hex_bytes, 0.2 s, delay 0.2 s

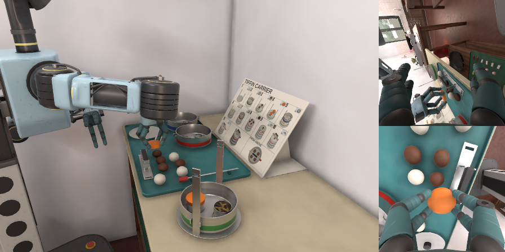R -143 438 905, 0 100 2, -87 1 -50, 34, tips 20 -25 129, 19 26 130, -19 25 130, -19 -26 130. L -373 416 945, 38 42 -82, -1 89 45, 112, tips 19 66 131, 19 -66 131, -19 -66 131, -19 66 131. Base. Camera 523, 0 38 93, 100 1 0

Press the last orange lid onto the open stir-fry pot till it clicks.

A4E8847F47EE8106F5D30800800800800800800800800800800800800800800800800800800000800800800800800800800800800800800800800800800
